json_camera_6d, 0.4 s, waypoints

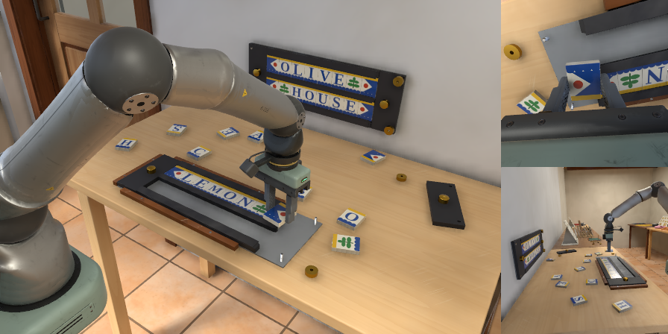R 63 93 944, 0 84 54, -72 -37 59, 44. Base. Camera 1512, 0 -85 -53
{"arm": {"position": [0.063, 0.093, 0.944], "rotation": [-0.698, 0.386, -0.603, -0.716, -0.375, 0.589], "gripper": 0.044}, "base": [0.000, 0.000, 0.000]}

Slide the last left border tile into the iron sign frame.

{"arm": {"position": [0.061, 0.149, 0.941], "rotation": [-0.580, 0.435, -0.688, -0.814, -0.311, 0.490], "gripper": 0.034}, "base": [0.000, 0.000, 0.000]}
